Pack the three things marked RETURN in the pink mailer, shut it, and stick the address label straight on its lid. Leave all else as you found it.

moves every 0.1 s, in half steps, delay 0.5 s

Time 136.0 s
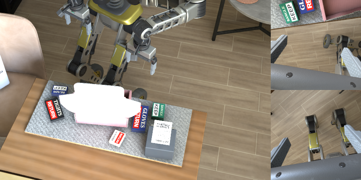C553 R441848600500600500417500556110e374806623 L513841537500600500417500556110e568795582

hold
B496500505
B486500517
B474499534
L504498505 B462498549
L503498503 B454498559
R503500501 B450497564
L503500501 B449497565
B452497561
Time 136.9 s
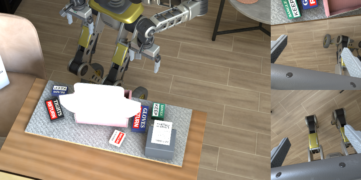C553 R448849603500600500414500551110e379806623 L523841544500600500414500551110e576795593

B460498552
L497500499 B470499540
R497500497 B482499524
L498502496 B495500510
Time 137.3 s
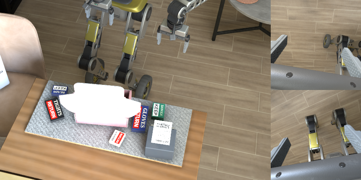C553 R470849619500600500406500534110e399806626 L555841576500600500406500534110e598795634

L496502495 B509500511
B521500525
L502502499 B531501542
L503500501 B539502555
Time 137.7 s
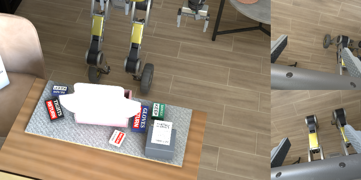C553 R483848633500600500402500522110e412806630 L573841601500600499402500521110e608795663

B545503564
B547503567
B546503565
R501500502 L501500502 B541503558
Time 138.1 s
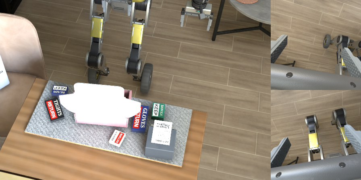C553 R486848625500600500401500514110e416806617 L578841599500600500401500514110e609795664

B534502548
B524501535
L498498501 B512500519
B505500501
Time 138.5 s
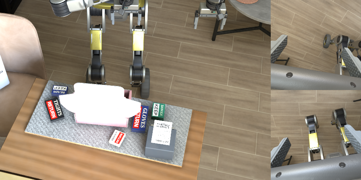C553 R500848606500600500400500494110e432806584 L595841599500600500400500494110e611795669

L498498501 B508500484
R499500498 B518500468
L499502494 B528499454
R498502496 B535498443
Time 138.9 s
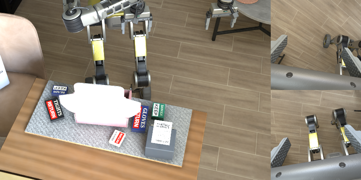C553 R509849597500600500401500483110e444806568 L604841601500600500401500483110e613795672

R497500499 B540497436
R497500499 L499500498 B542497433
B540498434
B537498439
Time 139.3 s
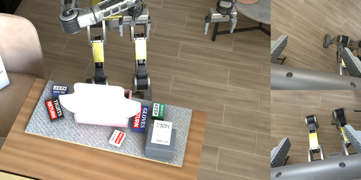C553 R502848586500600500400500494110e437806565 L597841579500600500400500494110e614795654

B531498448
B524499460
B514500475
L502500504
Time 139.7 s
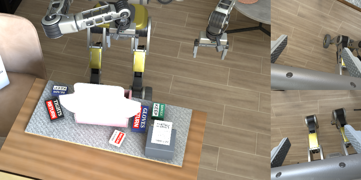C553 R487849566500600500401500515110e419806558 L579841539500600500401500514110e610795609

R503498503 L502500505
hold
hold
L499500498
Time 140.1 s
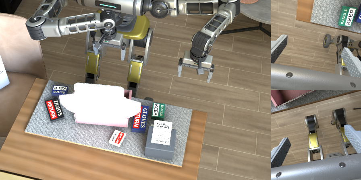C553 R478849557500600500403500525110e407806557 L566841521500600500403500525110e604795583

hold
hold
L497500499498502501500
L485506491493510503500
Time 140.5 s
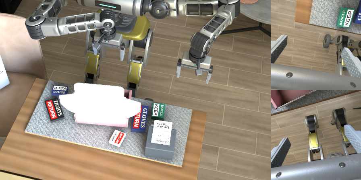C553 R478848557500600500403500525110e407806557 L567841522500600500403500524110e604795583

L468512481484518509496
L442526469471522517500
L422540462460520524477
L410548459462502523500
L404552462470482522489
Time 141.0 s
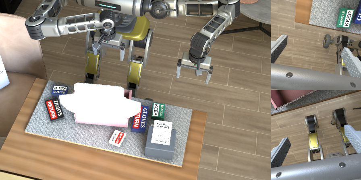C553 R478848557500600500403500525110e407805557 L566841522499600499403500526110e604796583

L412550469481476517500
L424542477491476509500e474630433
L426540480497478503495e456626425
L418552482498482501500
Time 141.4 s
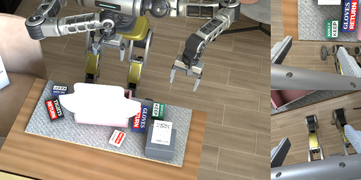C553 R478848557500600500403500525110e407805557 L553848515485596477408495540083e605802583

L417570486498486501500
L430584496500488500500
L449584503502492499500
L473570508
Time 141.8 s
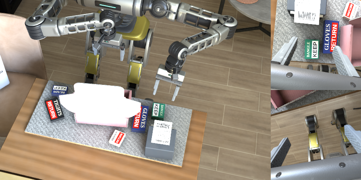C553 R478848557500600500403500525110e407805557 L532860508481591462403489523067e599827569

L492550508
L501524506500500500500
L501506502
hold
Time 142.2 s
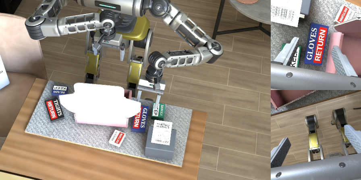C553 R478848557500600500403500525110e407805557 L516877507485591461401490514067e587845560

hold
L500518496
L498536490
L495548489
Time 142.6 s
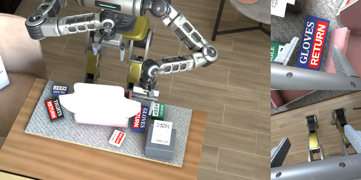C553 R478848557500600500403500525110e407805557 L515883508485591461401490513067e586848562

L497548488500500500497
L498540490
L498528495
L498514496
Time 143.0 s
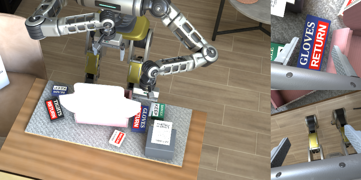C553 R478848557500600500403500525110e407806557 L515888507485591461401490513067e586849562

hold
hold
L500498500500500500497
hold
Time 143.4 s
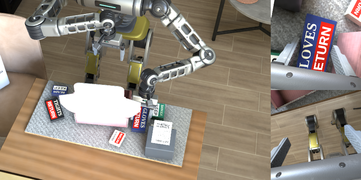C553 R478848557500600500403500525110e407806557 L514897505485591461401490513064e584852563

L500500500500500500497
hold
hold
hold
L502476505
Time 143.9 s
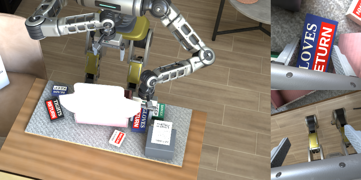C553 R478848557500600500403500525110e407806557 L514897505485591461401489513061e584852563

L505454511
L506440513
L510440513500502500500
L513452510501514497500
L516470506504526494500
L515476509508540492500
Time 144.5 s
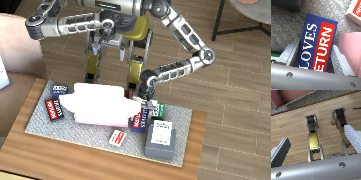C553 R478848557500600500403500525110e407806557 L515893505485591461401489513061e585851563

L514476516510552493500
L505470522508558494500
L492464527507558495500
L477460532505558498500
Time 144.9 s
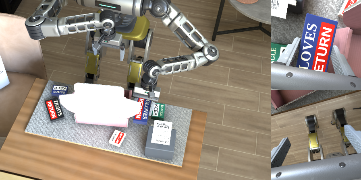C553 R478848557500600500403500525110e407806557 L517882508483592464403491523061e589845562

L463460534504560500500
L444464531503560501500
L425470529502558504500
L404480525501556506500
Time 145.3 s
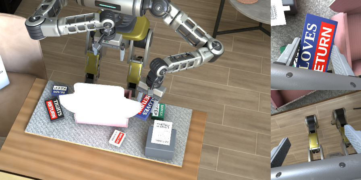C553 R478848557500600500403500525110e407806557 L519876512476594477418493556061e591839562

L389494521501556508500
L384510510500552509500
L387522502498546510500
L413528497498538510500
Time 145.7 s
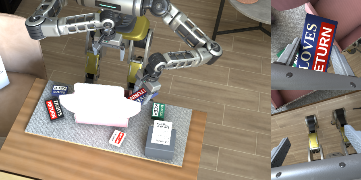C553 R478848557500600500403500525110e407806557 L509868519469595492451491587061e584841554

L445526494500528509500
L473516494500514504500
hold
hold
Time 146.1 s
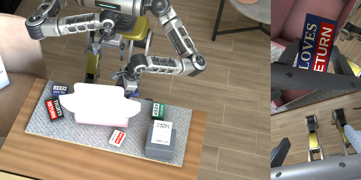C553 R478848557500600500403500525110e407805557 L481869523463592508495489599061e563847542

hold
hold
L502520499
L502544499
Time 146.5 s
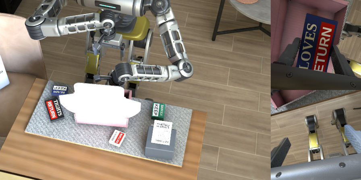C553 R478848557500600500403500525110e407805557 L474873522461591514509489599061e557849541

L501558502
L501562502
L500564500501498502500
L502560499
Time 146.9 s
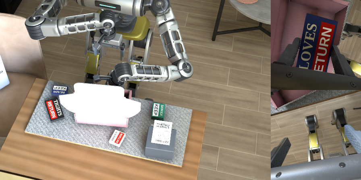C553 R478848557500600500403500525110e407806557 L474874522461591513509490599061e557850541

L502546499
L500530500497500499511
L498516501
L501504502500500500500
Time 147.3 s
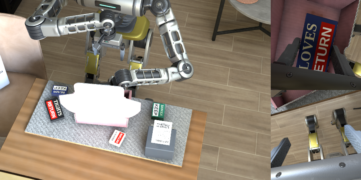C553 R478848557500600500403500525110e407806557 L474886522460591513509489599061e559855545

L500500500
hold
hold
hold
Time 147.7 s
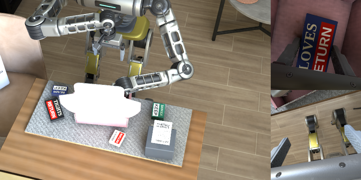C553 R478848557500600500403500525110e407806557 L474896522460591512508490599072e559858547

R481512487501498502500 L500476500
R458528470502494504496 L500452500
R432542456504484505500 L500440500
R413552447504474505491 L503434501
R403552444501466502500 L513430510
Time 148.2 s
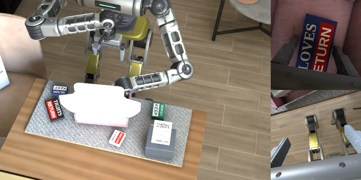C553 R478848557500600500403500525110e407806557 L474896522460591513508490599072e559858547

R400550446500462500492 L530430517
R400550446499460498500 L559442535
R401552445499462498492 L585456550
R404552442499466498500 L597468560
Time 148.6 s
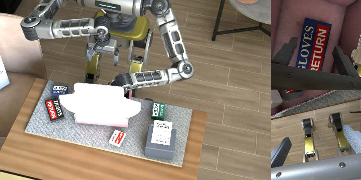C553 R467855550497600502401497516097e396811560 L474885522460591512508490599072e559854544

R409554438499468498496 L596476558
R414560435497476497500e476516524 L576484547
R423562436497484497500 L552490534
R441554450497490499500 L527496516
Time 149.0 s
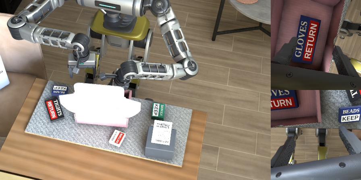C553 R445867538498600502401498488081e380818570 L484871528460591512508490599072e571848547

R461542471
R483522486 L501500502
R496506495
hold
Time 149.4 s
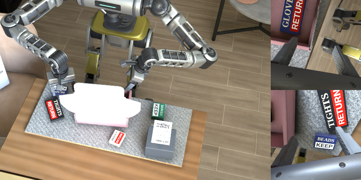C553 R423882523500600501406500467077e374823576 L503866540460591512508490599072e588841558

hold
hold
hold
hold
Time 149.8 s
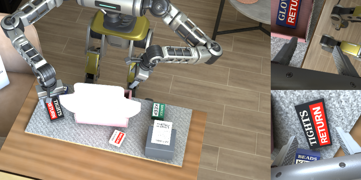C553 R417887519500600500406500465077e374825576 L504866540460591513508490599072e589840559

R503498501
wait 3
R500516500500498500500
R499534498500496500500
R497544499
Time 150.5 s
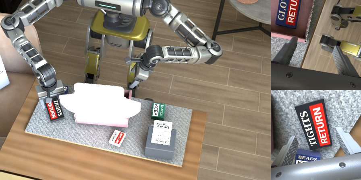C553 R418887519500600500406500465077e374825576 L504866540460591513508490599072e589840559

R498544501500500500497
R500536500
R500524500500500500497
R500512500
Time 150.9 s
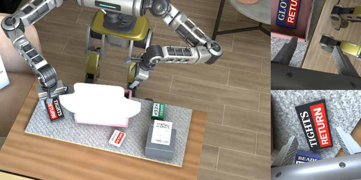C553 R418891519500600500407500463077e375827576 L504866540460591513508490599072e589840559

R500504500500498500497
hold
R500498500500500500497
hold
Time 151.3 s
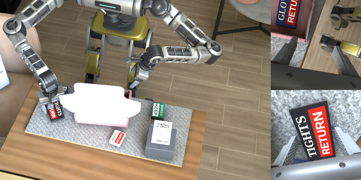C553 R417898519500600500407500463071e376830576 L504866540460591513508490599072e589840559

R500500500500500500497
hold
R500500500500500500497
hold
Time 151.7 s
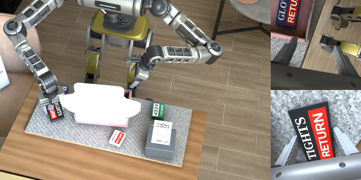C553 R417899519500600500407500463065e376831576 L504866540460591513508490599072e589840559

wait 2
R500478500
R501454502
R502444504500498500500e491468500
R504442509500492500500
R522428519500480500500
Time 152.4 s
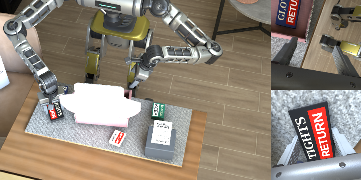C553 R417899519500600500407500463061e376831576 L504866540460591513508490599072e589840559

R544416526500468500500
R568414529500458500500
R584424531500450500500
R592446525500446500500
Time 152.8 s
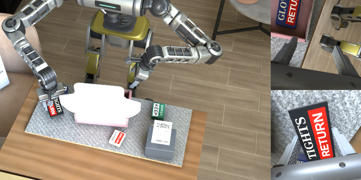C553 R418889519500600500408500461061e374825576 L504866540460591513508490599072e589840559

R596468514502442499500e557482455
R597490503502442499500e568486452
R597508492500442500500
R597522481500444500500
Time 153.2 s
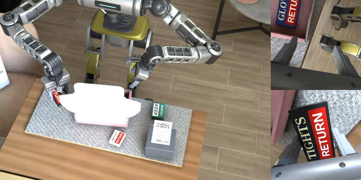C553 R429871525500600500421500438061e377818573 L504866540460591513508490599072e589840559

R592532475500446500500
R572538479499460498500
R546536486499478498500
R521522493
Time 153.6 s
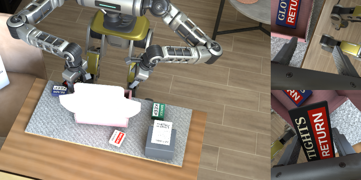C553 R451866527500600500456500410061e391815563 L504866540460591513508490599072e589840559

R505508498498498501500
hold
hold
R498498501
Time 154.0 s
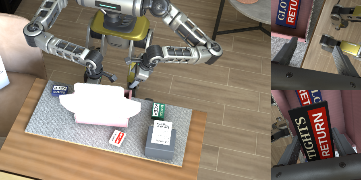C553 R468873523500600501489501401061e406819557 L504866540460591513508490599072e589840559

hold
R500510500
R497532499
R497550499
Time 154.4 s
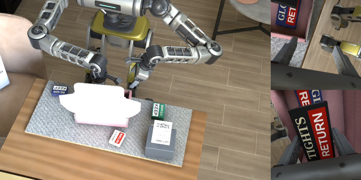C553 R470875522500600500492500400061e407820557 L504866540460591513508490599072e589840559

R497558499
R500556500
R500542500e503516503
R500526500500500500512e504506500
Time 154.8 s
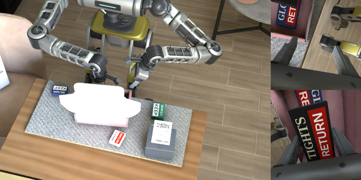C553 R470877522500600500491500400061e407821557 L504866540460591513508490599072e589840559

hold
hold
hold
hold
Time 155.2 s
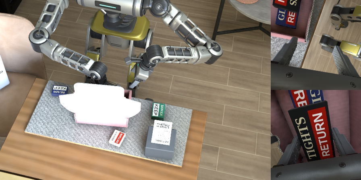C553 R469890522500600500491500400061e407827558 L504866540460591513508490599072e589840559

hold
R500476500 L504500489502488504500
R498452501 L512500477505472507500
R493438505 L527490466512458508500
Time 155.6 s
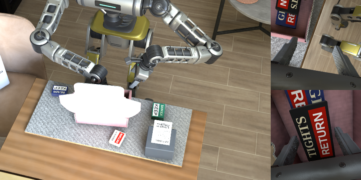C553 R470891522500600500491500400073e408827558 L504866540460591513508490599072e589840559

R485436515 L540480456517448508500
R461444539 L550474449523444507500
R437456561 L555472447529444507500
R438472558e430482529 L555474443533446505500
R456484544 L552476440535448504503
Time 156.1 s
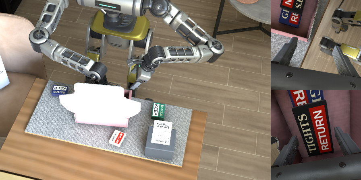C553 R469882523500600500491500400073e406823558 L507865536454589509490485598072e593836564

R477494523 L546480436537448503500
R492498506 L539486435538448503500
L532492433539450500500
L525496434541452499500
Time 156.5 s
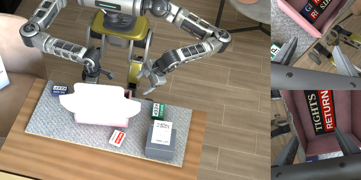C553 R459872532500600499491499400073e392818562 L517860525448585506456467583072e599828569

L513500435540454497500
L505506437540454497500
L495512439542452497500
L486518443544452496503
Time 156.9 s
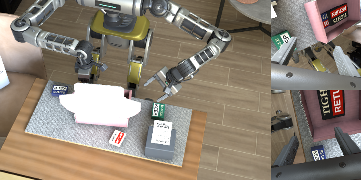C553 R455871536500600500491500400073e389818564 L527856511443582508430446547075e595831564

L472524447543454494500
L462530449543456494500
L450536457544456491500
L440542463544456491500
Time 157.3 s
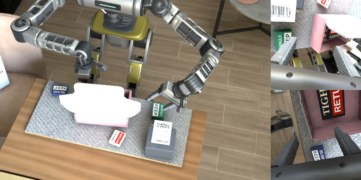C553 R455871536500600500491500400073e389818564 L530856497440579513420439500075e586835553

L428550471544456491500
L419558479544456491500
L415564490542456490500
L417568500540460491500e449522490
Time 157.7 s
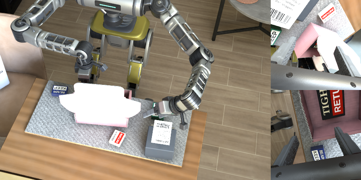C553 R455871536500600500491500400073e389818564 L523862485438576519426451454078e572836542

L435558507532470493500
L459540507522478495500
L480522504510488498500
hold
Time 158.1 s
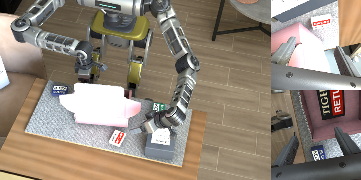C553 R455871536500600500491500400073e389818564 L506874480436573524445479419078e558840536

hold
hold
hold
L495516502500502500500
